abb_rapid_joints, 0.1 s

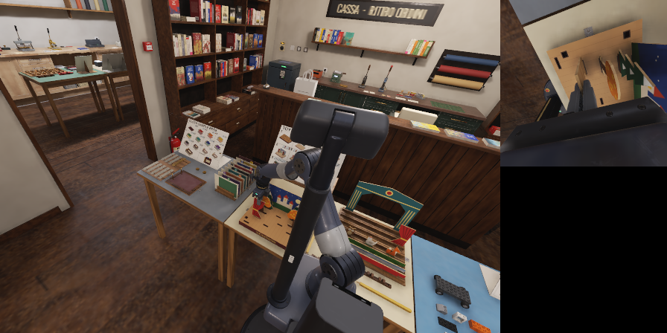R joints -57 50 75 0 55 -31, 339 439 129, 0 0 -100, 100 -4 0, 3. Torso joints 582. Base. Camera -453 137 972, 73 36 -58, 49 -87 9
MoveAbsJ [-57.5,49.9,74.9,0.3,55.1,-30.7], vmax, fine, tool0;
g_MoveTo 3.1;
Set_torso [582.2];
Set_base [0.0,0.0,0.0];

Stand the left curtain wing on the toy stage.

MoveAbsJ [-57.5,50.4,74.9,0.4,54.6,-30.8], vmax, fine, tool0;
g_MoveTo 0.1;
